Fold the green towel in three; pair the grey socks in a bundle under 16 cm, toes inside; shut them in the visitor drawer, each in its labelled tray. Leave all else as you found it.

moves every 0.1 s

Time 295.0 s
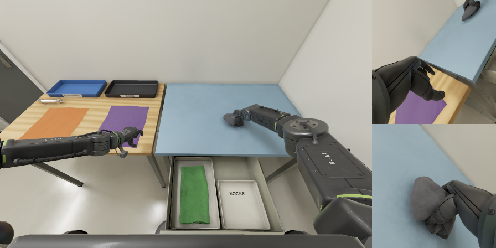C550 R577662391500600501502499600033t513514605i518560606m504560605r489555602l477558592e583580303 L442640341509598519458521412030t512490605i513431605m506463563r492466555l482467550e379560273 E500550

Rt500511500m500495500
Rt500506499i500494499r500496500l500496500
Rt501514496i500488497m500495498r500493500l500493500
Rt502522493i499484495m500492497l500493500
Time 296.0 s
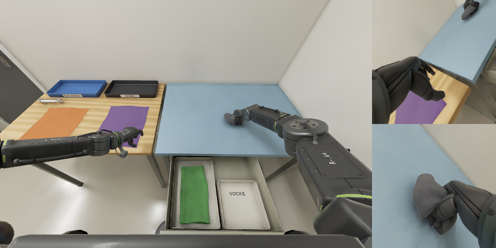C550 R577662391500600500501500600008t513528603i517548604m504550604r489547603l477548592e583580303 L442640341509598519458521412030t512490605i513431605m506463563r492466555l482467550e379560273 E500550

R500492497t500502500i500498500
R500481497t500502500r501497500l500498500e512480502
R500468498t500502500m500499500e517470502
R500461497t500502500e519468500
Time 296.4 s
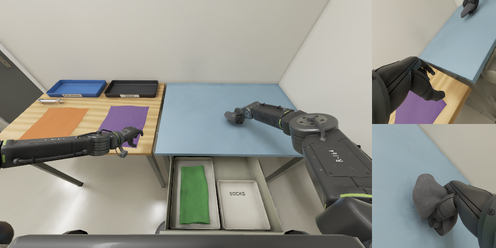C550 R577657391500600500501500600011t513525604i517548605m504549605r489545603l477546592e586574303 L442639341509598519458521412030t512490605i513431605m506463563r492466555l482467550e379560272 E500550

R500459497i501499500e517469498
R500462497t499502500l500499500
R500472498r500498499
R500485498i500498500
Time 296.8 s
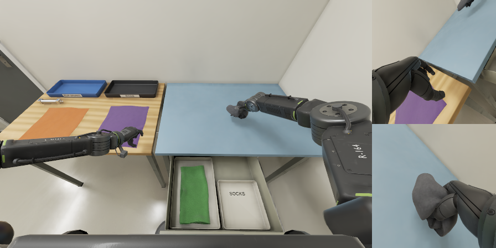C550 R577644391500600500502500600012t513524605i518548605m504549605r489544603l476545592e592564303 L442639341509598519458521412030t512490605i513431605m506463563r492466555l482467550e379560272 E500550

Rm500499500l500499500
hold
Rr500498500l500498500
Rm500499500
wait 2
Ri500498500m500499500
hold
Rt500504499r500498499
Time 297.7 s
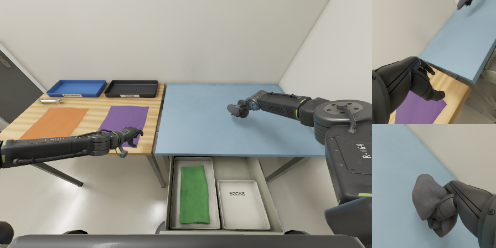C550 R577643390500600500502500600011t513524605i518547606m503548606r489543603l476543592e592564302 L442639341509598519458521412030t512490605i513431605m506463563r492466555l482467550e379560272 E500550

Rm500498499
R500499494
R500500479500499500500
R500500463500498500500m500499500e530493480
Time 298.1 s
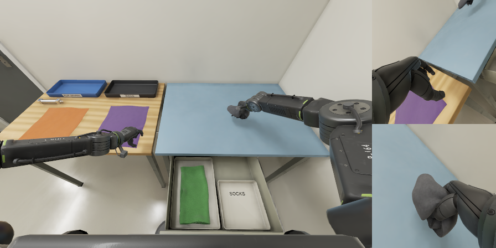C550 R577643387500600500501500600010t513525605i518547606m503547605r489542602l476543592e594563301 L442639341509598519458521412030t512490605i513431605m506463563r492466555l482467550e379560272 E500550

R500500448500497500500
R500501439500497500500
R500501435500496501500
R499502435500496501500
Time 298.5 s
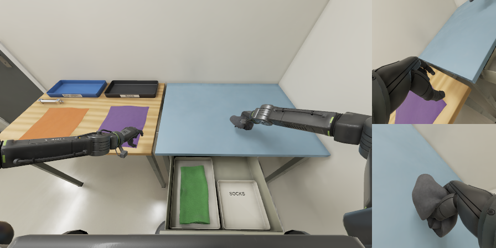C550 R577644366501600501497499600010t513525605i518547606m503547605r489542602l476543592e609561289 L442639341509598519458521412030t512490605i513431605m506463563r492466555l482467550e379560272 E500550

R499502435499496501500
R499502435499496500500e528501458
R499502434499496500500e525500457
R499503434499497500500e522499457
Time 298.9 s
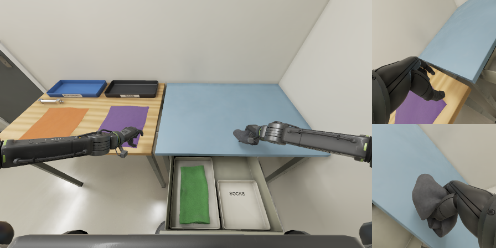C550 R577644344501600501492499600010t513525605i518547606m503547605r489542602l476543592e620561273 L442639341509598519458521412030t512490605i513431605m506463563r492466555l482467550e379560273 E500550

R499503434499497501500e519500456
R499506436499496501500e516500457
R499512437498495500500
R498519439498493500500
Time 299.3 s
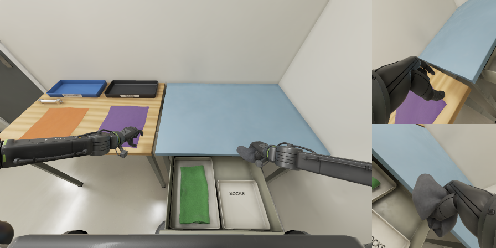C550 R577646324501600501488499599010t514525605i518547606m503547605r489542602l476543592e626562258 L442639341509598519458521412030t512490605i513431605m506463563r492466555l482467550e379560273 E500550

R497528442497492500500
R496535447496492500500
R496540451496491499500
R496542453496491499500
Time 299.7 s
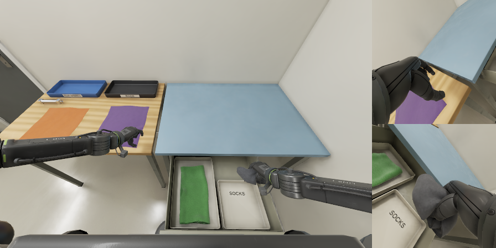C550 R575660303502600497477504597009t514525605i518546606m503547605r489542602l476543592e627564251 L442639341509598519458521412030t512490605i513431605m506463563r492466555l482467550e379560273 E500550

R495543454496491499500
R496543458496492500500
R496543468497494500500
R498542479498496500500
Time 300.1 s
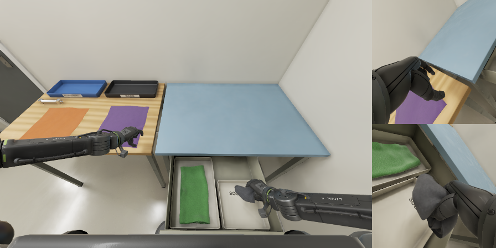C550 R574676290503600493469508595009t514525605i518546606m503547605r489542602l476543592e626571254 L442639341509598519458521412030t512490605i513431605m506463563r492466555l482467550e379560273 E500550

R499540490
R499538496
R499537498
R500536499
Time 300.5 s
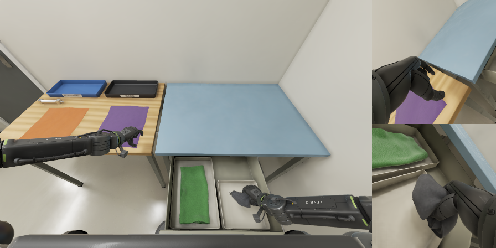C550 R574690288503600492468508594009t514525605i518546606m503547605r489542602l476543592e622581258 L442639341509598519458521412030t512490605i513431605m506463563r492466555l482467550e379560273 E500550

R500535499e485526512
R500535500
R500534500
R500529499
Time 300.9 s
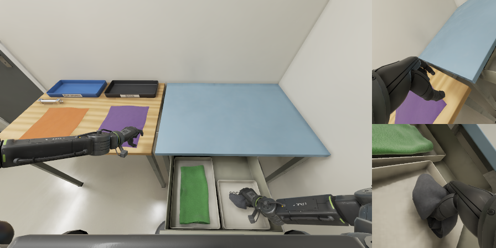C550 R574702288502600492468508594009t514525604i518546606m503547605r489542602l476543592e616590262 L442639341509598519458521412030t512490605i513431605m506463563r492466555l482467550e379560273 E500550

R500517498
R500507499
hold
hold
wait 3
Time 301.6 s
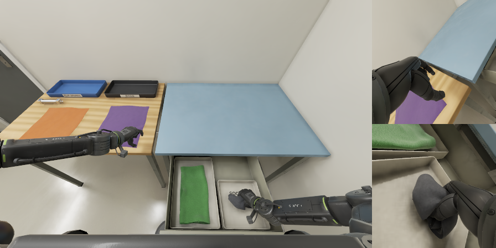C550 R574706288503600492468508594009t514525604i518546606m503547605r489542602l476543592e614593262 L442639341509598519458521412030t512490605i513431605m506463563r492466555l482467550e379560273 E500550

R500500500
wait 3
Rt499501500i499500500m500501500r500500501l500501500
Rt499487502i500516502m499516503r499517504l496516502
Rt499470499i500534500m500534501r499541501l495536498
Rt500462495i500547493m500542497r499551494l500545490
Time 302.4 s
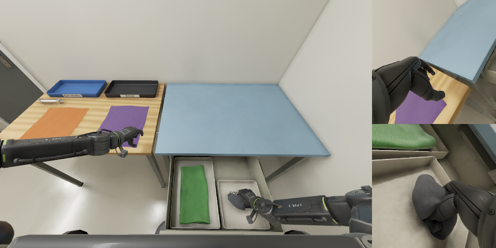C550 R574706288503600492468508594024t513519606i518554607m503555607r488551605l474552594e614594262 L442639341509598519458521412030t512490605i513431605m506463563r492466555l482467550e379560273 E500550

Rt500467492m501536492r502536493
Ri500520493m501526491
Rt501492496m500511495r502508496l502509494
Rt501498499m500502499
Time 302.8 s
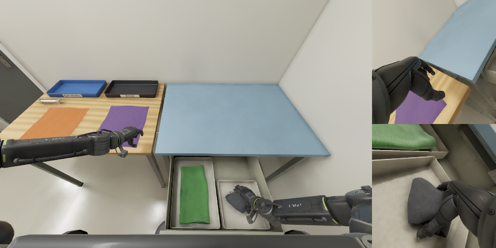C550 R574706288503600492468508594080t513482599i518596600m504598600r489594599l475591583e614594262 L442639341509598519458521412030t512490605i513431605m506463563r492466555l482467550e379560273 E500550

hold
Rm500498501r500501500
Rt499500500
hold
hold
Rt499500500
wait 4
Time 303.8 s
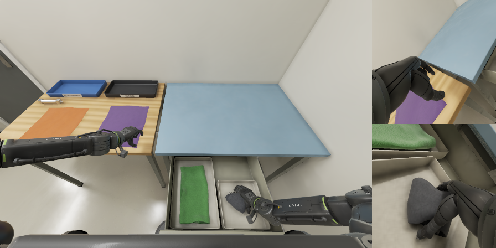C550 R574706288503600492468508594080t513482599i518597600m504598600r489598598l476596580e614594262 L442639341509598519458521412030t512490605i513431605m506463563r492466555l482467550e379560273 E500550

R500484500
R500469500
R501456500e519466496
R500451499
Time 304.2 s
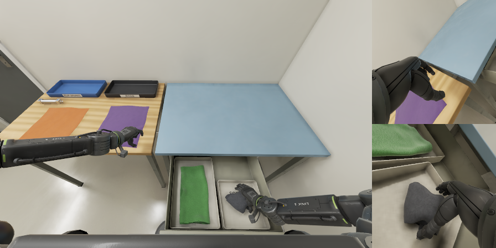C550 R574699288503600492468508594080t513481599i518597600m504598600r489598598l476596580e618587261 L442639341509598519458521412030t512490605i513431605m506463563r492466555l482467550e379560273 E500550

R500453499
R500459499
R500474499
R499487499
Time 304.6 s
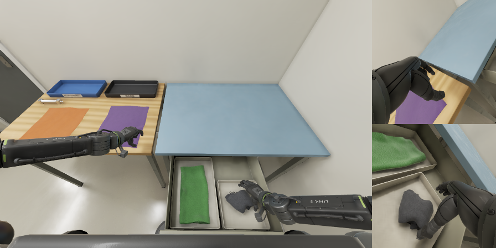C550 R574683288503600492468508594080t513481599i518597600m504598600r489598598l476596580e623577257 L442639341509598519458521412030t512490605i513431605m506463563r492466555l482467550e379560273 E500550

hold
hold
hold
R500485499t500505503i500495503m500495503r500494504l501495503
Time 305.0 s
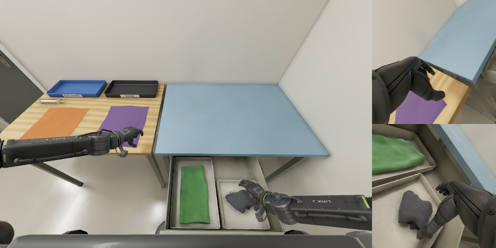C550 R574682288503600492468508594080t513482599i518597600m504598600r489598598l476595580e624576257 L442639341509598519458521412030t512490605i513431605m506463563r492466555l482467550e379560273 E500550

R500469498t500511505i500490505m500489505r500488504l501491506
R500456491501501500500t500511505i500489505m500489504r500487504l500491506
R500454480503503500500t500511503i500489503m500489502r500488501l500491506
R500464463506507501500t500509501i500492501m500489500r500489500
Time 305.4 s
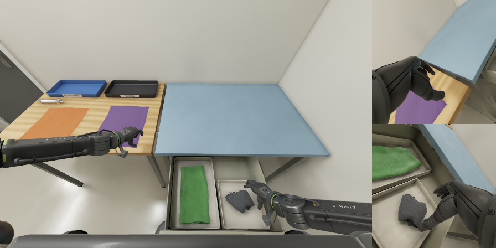C550 R574667284503600494470506595077t512494604i518584605m504584605r490583602l476585588e627568248 L442639341509598519458521412030t512490605i513431605m506463563r492466555l482467550e379560273 E500550

R499478449509510501500t500507500i500490500m500487500r500488500l500495503
R499490441510512502500t500503500i500488500m500487500r500487500l500494503
R498496438511513503500t500502500i500487500m500487500r500487500l500490503
R498499437511513503500t500507500i500487500m500488500r500488500l500489502e497519494
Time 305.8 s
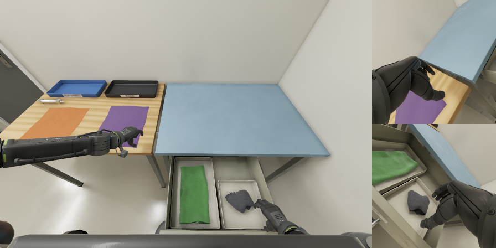C550 R574663265501600506484494599057t513500604i518569605m504568605r490567602l477575592e628565241 L442639341509598519458521412030t512490605i513431605m506463563r492466555l482467550e379560273 E500550

R497500439511512503500t500512500i500488500m500488500r500488500l500489501e495527493
R497501449510510502500t500512500i500488500m500489500r500488500l500488500e495528492
R497503461508508502500t500512500i500488500m500489500r500488500l500488500e493528492
R498506470507506501500t500511500i500489500m500490500r500495500l500488500e493525487
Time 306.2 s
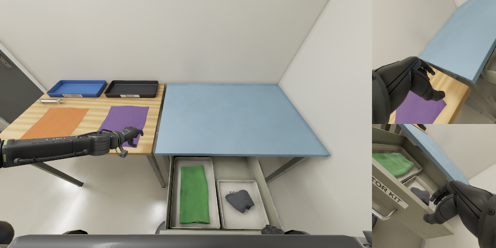C550 R573664248500598518496482598028t512514604i518555605m504555605r489553602l477560592e627574238 L442639342509598519458521412030t512490605i513431605m506463563r492466555l482467550e379560273 E500550

R498507474506505501500t500511500i500495500m500495500r500496500l500490500e494518476
R499516478509504501500t500511500i500497500m500497500r500498500l500495500e491521466
R500533485514503501500t500506500m499500500l500497500e483532459
R500544492516502500500t501505499i500495499m500497500e477539459
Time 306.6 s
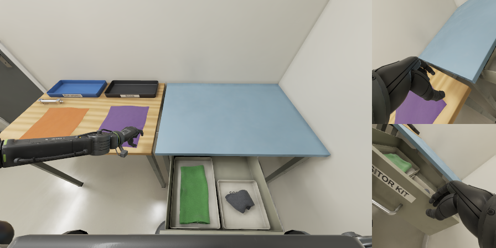C550 R573672242500595531501469595013t513524605i518550605m503551605r490550602l476553592e623583228 L442639341509598519458521412030t512490605i513431605m506463563r492466555l482467550e379560273 E500550

R500544497515501499500t500502500i500499500m500499500e474537464
R501532499511501499500t500502500i500499500e479526474
R501517499t501510498i500496499m500498499
R500506499t500502500i500501500m500501500
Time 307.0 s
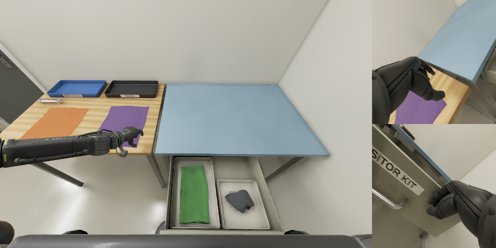C550 R573682243501590543501457590005t513530604i518547605m503549605r490550602l476552592e616594218 L442639342509598519458521412030t512490605i513431605m506463563r492466555l482467550e379560274 E500550

Rt500504499i500499500m500499500
Rt499498501i500503501m500501501
hold
R500501505501500500500m500501500
R500502516504500500500i500501500e498502498
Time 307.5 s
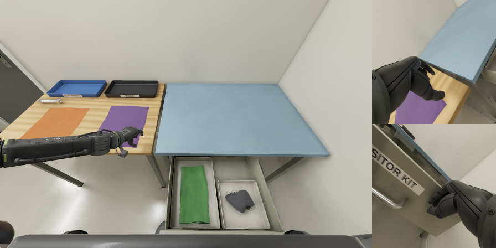C550 R573683243501590543501457590007t513529604i518549605m503549605r490550602l476552592e615594218 L442640342509598519458521412030t512490605i513431605m506463563r492466555l482467550e379560274 E500550

R501503526506500500500e496504495
R501504533507500500500e495504493
R501504541508500500500e494506493
R501503546509500500500e493508494
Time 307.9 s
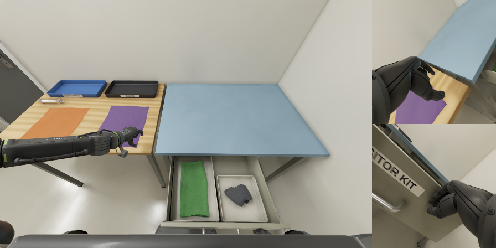C550 R573684252501587549501451587007t513529604i518550605m504548605r490550602l476552592e614596216 L442639342509598519458521412030t512490605i513431605m506463563r492466555l482467550e379560274 E500550

R501502551509500500500m500503501e492511498
R501501554509500500500
R501501557510500500500m500504501
R501501559511500500500m499505502
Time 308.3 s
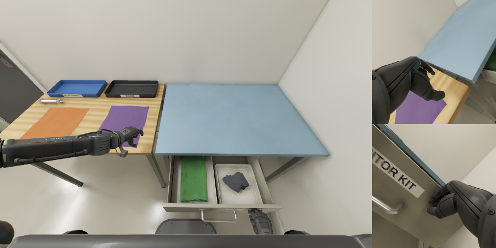C550 R573684273501580560501440580006t513529604i518550605m504546604r490550602l476552592e611600217 L442639342509598519458521412030t512490605i513431605m506463563r492466555l482467550e379560274 E500550

R501501560511500500500m499507503
R501500560510500500500m499508503
R501500559510500500500m499509503
R501500559510500500500m500509503
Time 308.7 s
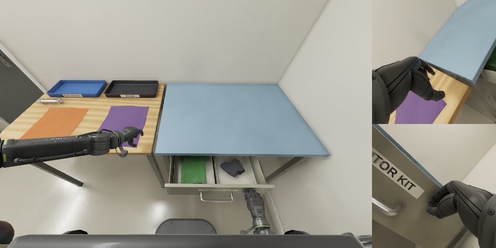C550 R574684294501571570501430571006t513529604i518550605m503546604r490550602l476552592e607607224 L442639342509598519458521412030t512490605i513431605m506463563r492466555l482467550e379560274 E500550

R501500558510500499500m500510503
R501500557510500500500
R500500552509500500500m500509503e484517533
R500500547507500500500e485514531
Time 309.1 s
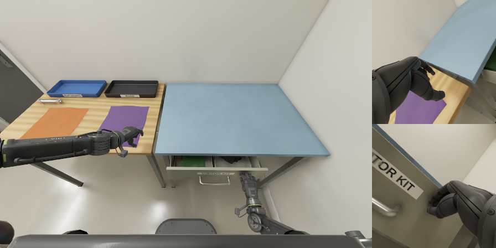C550 R574684314501562579501421562008t513529604i518550605m503550605r490550602l476552592e600614234 L442639342509598519458521412030t512490605i513431605m506463563r492466555l482467550e379560274 E500550

R501500540505500499500
R501500532504500500500
R500499525
R500499520501500500500m499505501
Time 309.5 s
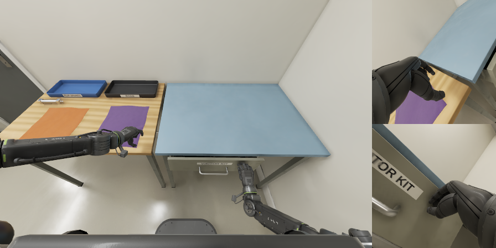C550 R574684326501557582501418557009t513529604i518550605m504552606r490550602l476552592e596618241 L442639341509598519458521412030t512490605i513431605m506463563r492466555l482467550e379560273 E500550

R500499518m499504501
R501500516
R500500512m500497499
Rm500497499
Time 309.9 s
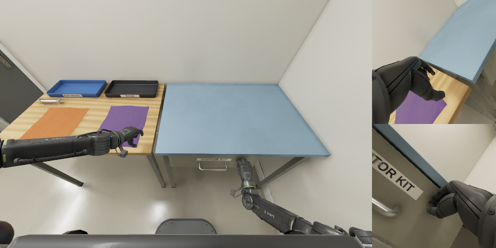C550 R574684332501557582501418557008t512529604i518550605m503551605r490550602l476552592e595618245 L442639341509598519458521412030t512490605i513431605m506463563r492466555l482467550e379560273 E500550

hold
Rm500501501
hold
Rm501504502
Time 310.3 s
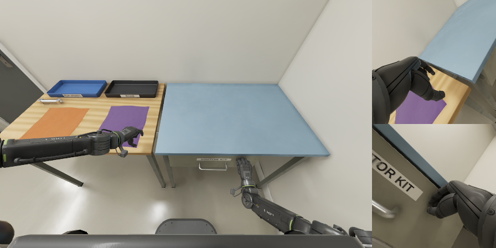C550 R574684333502557582501418557005t512529604i518548605m503546604r490550602l476552592e594619246 L442639342509598519458521412030t512490605i513431605m506463563r492466555l482467550e379560274 E500550

Ri500502501
Rm501506503
Ri500503501
Rm500507503
R500500499t500498500i500506500m500509502r500502500l500502500
R499497487497500500500t500492500i500513500m500516502r500508500l500507500
R499493471494500500500t500487500i500520500m500520501r500509500l500511500
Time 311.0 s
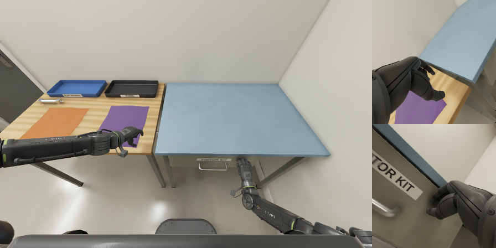C550 R574684330502558581501419558019t512525605i518556605m504557606r489554602l476556592e595618244 L442639341509598519458521412030t512490605i513431605m506463563r492466555l482467550e379560273 E500550

R499482459489499500500t500483500i500519500m500524499r500513500l500514500
R499471456485498500500t500481500i500515500m500517498r500516500l500515500
R498459467482497500500t500485500i500509500m500510499r500514500l501513499
R496453479480496500500m500503500r500512500
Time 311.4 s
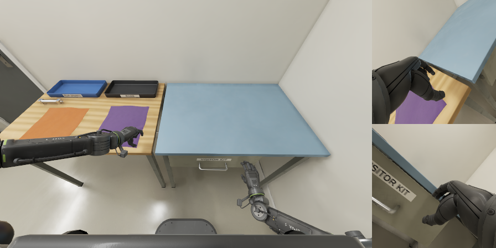C550 R574674317501573568500432573058t512505605i518574605m504576605r489572602l477574592e609607234 L442639341509598519458521412030t512490605i513431605m506463563r492466555l482467550e379560273 E500550

R494449488479495500500r500506500
R494448492480494500500
R494451493481495500500l500501500
R495458493484496499500m500499500
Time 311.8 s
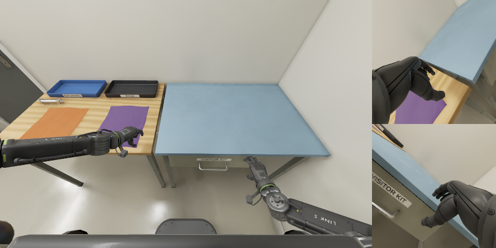C550 R572656313498588548495452587060t512503605i518575605m504576605r489576602l477577591e622587234 L442639341509598519458521412030t512490605i513431605m506463563r492466555l482467550e379560273 E500550

R496473495489497499500l500501500
R498487497495498500500
hold
hold
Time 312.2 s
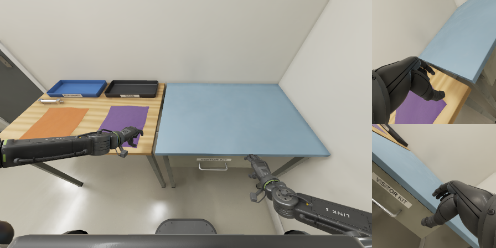C550 R571652312497591542493458590060t512503605i518575605m504576605r489576602l477577591e625579237 L442639341509598519458521412030t512490605i513431605m506463563r492466555l482467550e379560273 E500550

hold
hold
hold
hold
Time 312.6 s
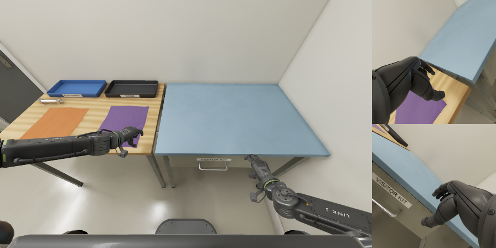C550 R571652312497591542493458590060t512503605i518575605m504576605r489576602l477577591e625579237 L442639341509598519458521412030t512490605i513431605m506463563r492466555l482467550e379560273 E500550

hold
hold
hold
hold
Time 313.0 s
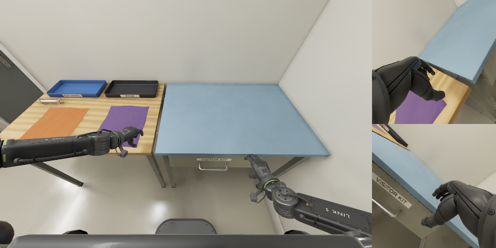C550 R571652312497591542493458590060t512503605i518575605m504576605r489576602l477577591e625579237 L442639341509598519458521412030t512490605i513431605m506463563r492466555l482467550e379560273 E500550

done
